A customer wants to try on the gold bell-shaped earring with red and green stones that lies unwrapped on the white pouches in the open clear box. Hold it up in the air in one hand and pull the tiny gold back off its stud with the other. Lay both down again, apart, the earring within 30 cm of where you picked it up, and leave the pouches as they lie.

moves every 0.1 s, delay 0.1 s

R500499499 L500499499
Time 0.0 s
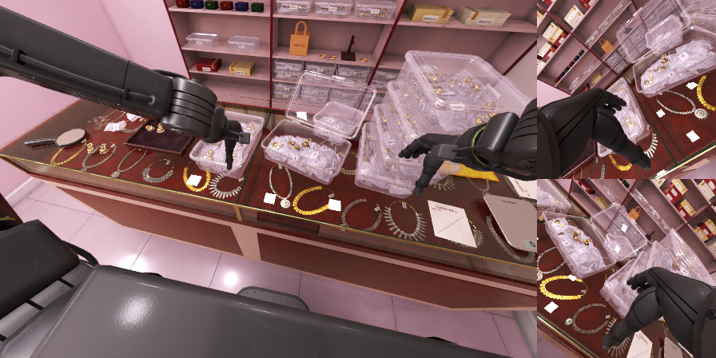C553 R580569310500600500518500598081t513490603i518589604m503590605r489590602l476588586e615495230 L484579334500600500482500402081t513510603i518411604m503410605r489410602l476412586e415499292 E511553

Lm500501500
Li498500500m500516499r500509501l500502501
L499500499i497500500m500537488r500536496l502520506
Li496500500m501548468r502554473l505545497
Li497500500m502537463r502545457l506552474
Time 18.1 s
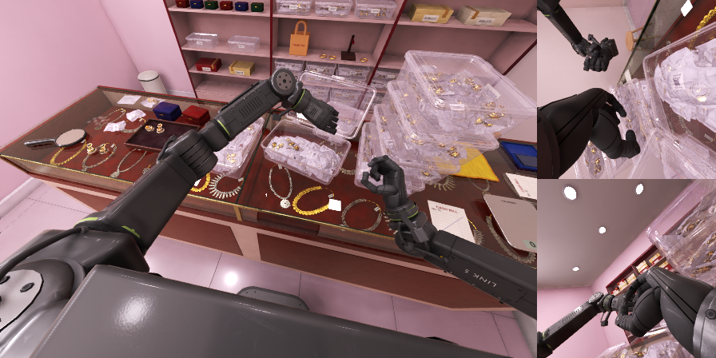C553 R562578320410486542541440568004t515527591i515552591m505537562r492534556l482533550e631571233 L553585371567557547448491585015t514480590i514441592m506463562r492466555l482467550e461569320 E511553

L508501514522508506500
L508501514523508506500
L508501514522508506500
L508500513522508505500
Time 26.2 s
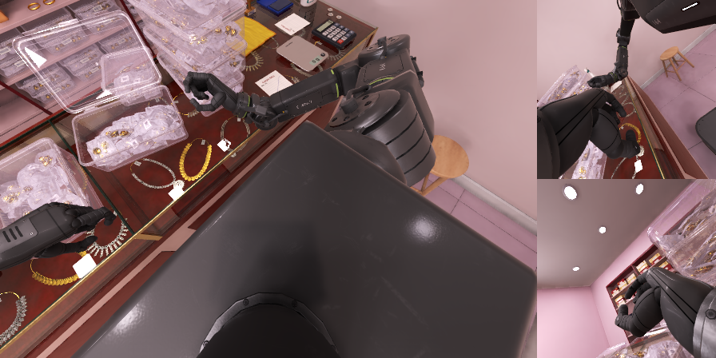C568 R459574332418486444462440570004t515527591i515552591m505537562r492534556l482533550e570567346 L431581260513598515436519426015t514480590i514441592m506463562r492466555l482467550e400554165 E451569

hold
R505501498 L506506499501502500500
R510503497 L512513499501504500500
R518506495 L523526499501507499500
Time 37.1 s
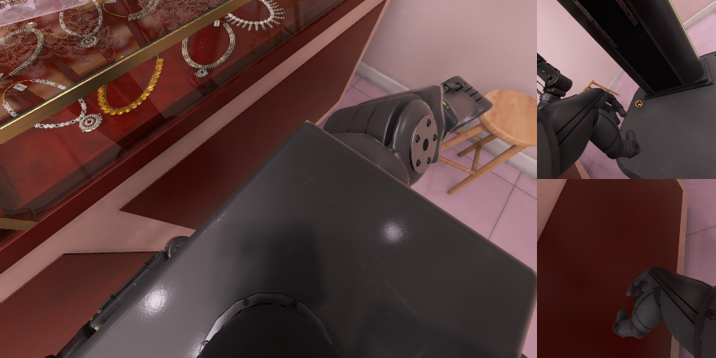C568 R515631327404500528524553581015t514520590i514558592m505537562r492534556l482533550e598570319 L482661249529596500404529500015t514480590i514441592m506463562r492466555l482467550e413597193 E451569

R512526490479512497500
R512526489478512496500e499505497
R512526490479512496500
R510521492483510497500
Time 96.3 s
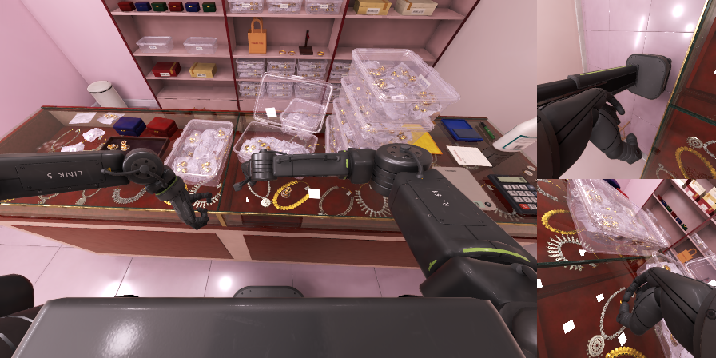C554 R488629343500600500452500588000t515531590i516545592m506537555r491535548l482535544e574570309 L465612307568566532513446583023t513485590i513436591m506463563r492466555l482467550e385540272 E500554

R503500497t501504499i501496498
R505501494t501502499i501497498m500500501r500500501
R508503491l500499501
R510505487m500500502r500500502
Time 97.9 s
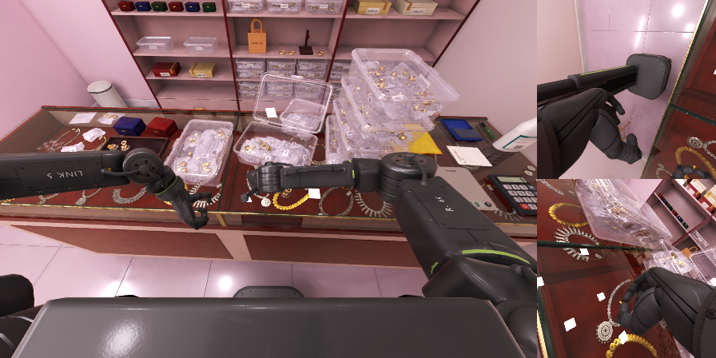C554 R493634338500600500452500588000t515530591i516544592m506537556r491535551l482534546e578574307 L465612307568566532513446583023t513485590i513436591m506463563r492466555l482467550e385540272 E500554

Rt500502499i500499499
Rt500499500i500499500
Ri500501500
Rt500498500i500502500
Rt500496500i499506500m500500501r500500501l500500501
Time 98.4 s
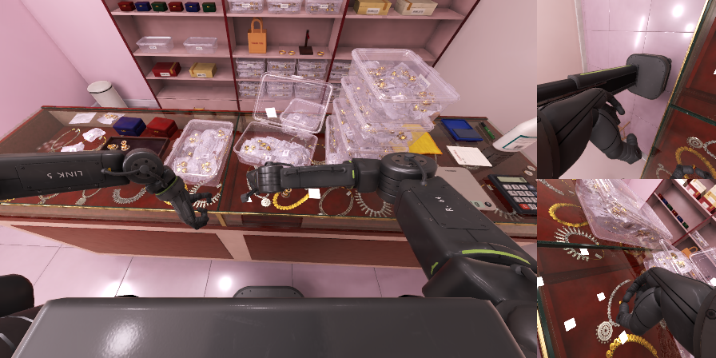C554 R493634338500600500452500588000t515530591i516545592m506537556r491535551l482534546e578574307 L465612307568566532513446583023t513485590i513436591m506463563r492466555l482467550e385540272 E500554

Rt500491501i499511500m500500503r500500502
Rt499492500i498511500m500500504l500499502
Rm500500504r500500502l500499502
Rl501499502
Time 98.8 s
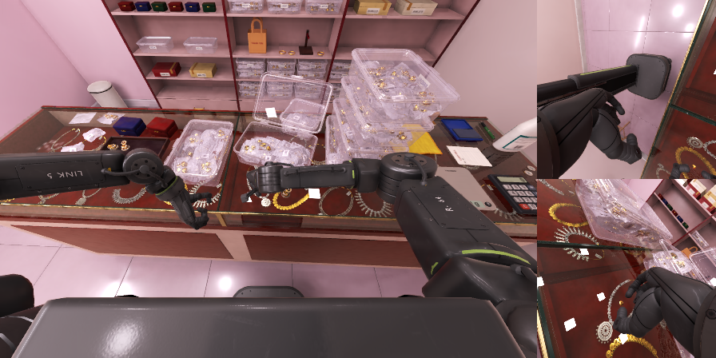C554 R493634338500600500452500588012t514522591i515556592m506537560r491535552l482533547e578574307 L465612307568566532513446583023t513485590i513436591m506463563r492466555l482467550e385540272 E500554

Rm500500502r500500502l500500501
Rl500500501
Rl500500501
Rr500499501
hold
R501498499
R501495499
R501490499
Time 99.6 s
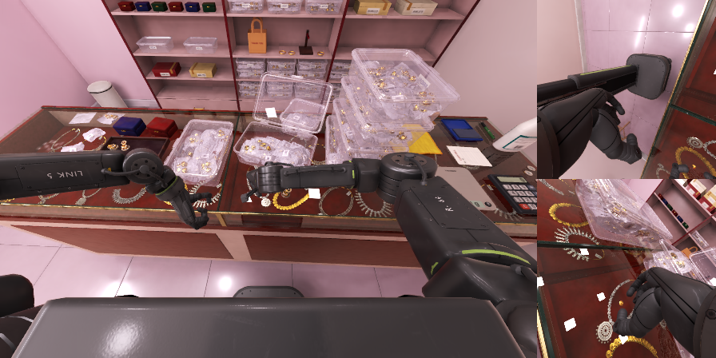C554 R493634338500600500452500588014t514521591i514558592m506537562r491534555l482532550e578574307 L465612307568566532513446583023t513485590i513436591m506463563r492466555l482467550e385540272 E500554

R501483499e501489504
R501475498e502484505
R502466497
R502459495
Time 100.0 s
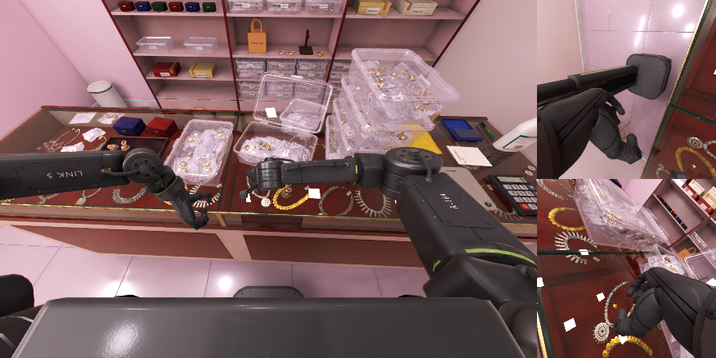C554 R493629338500600500452500588014t514521591i514558592m506537562r491534555l482532550e579571308 L465612307568566532513446583023t513485590i513436591m506463563r492466555l482467550e385540272 E500554

R503455492
R503457491e505475505
R503465492e503470506
R503477494e501473505
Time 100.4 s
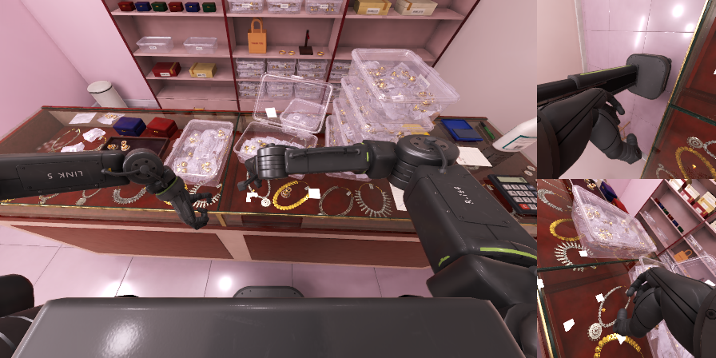C554 R493615336500600500453500588014t514521591i514558592m506537562r491534555l482532550e580565309 L465612307568566532513446583023t513485590i513436591m506463563r492466555l482467550e385540272 E500554

R502487497
hold
hold
hold
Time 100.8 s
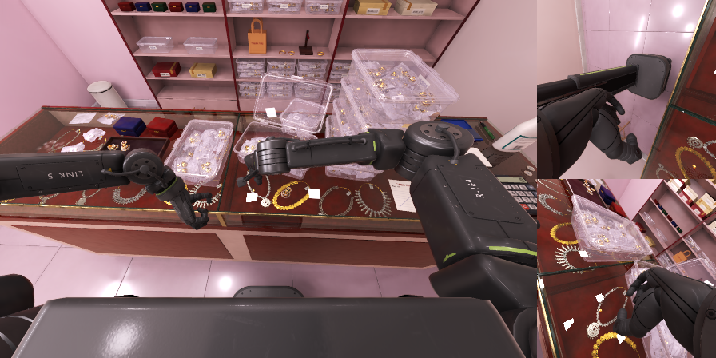C554 R494611335500600500452500588014t514521591i514558592m506537562r491534555l482532550e581558310 L465612307568566532513446583023t513485590i513436591m506463563r492466555l482467550e385540272 E500554

hold
hold
hold
hold
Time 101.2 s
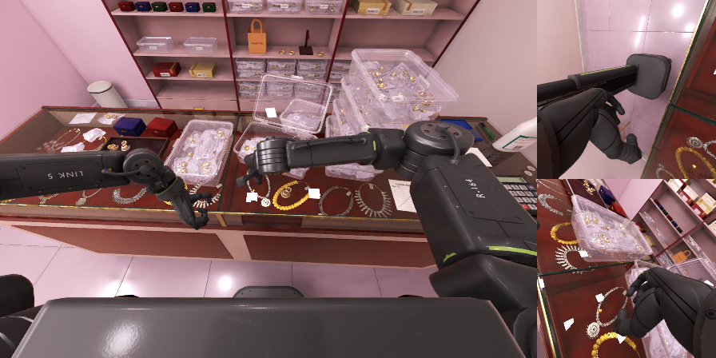C554 R494611335500600500452500588014t514521591i514558592m506537562r491534555l482532550e581558310 L465612307568566532513446583023t513485590i513436591m506463563r492466555l482467550e385540272 E500554

hold
hold
hold
hold
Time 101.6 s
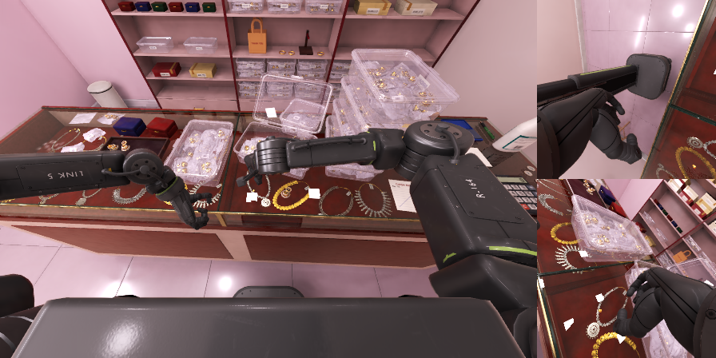C554 R494611335500600500452500588014t514521591i514558592m506537562r491534555l482532550e581558310 L465612307568566532513446583023t513485590i513436591m506463563r492466555l482467550e385540272 E500554

done
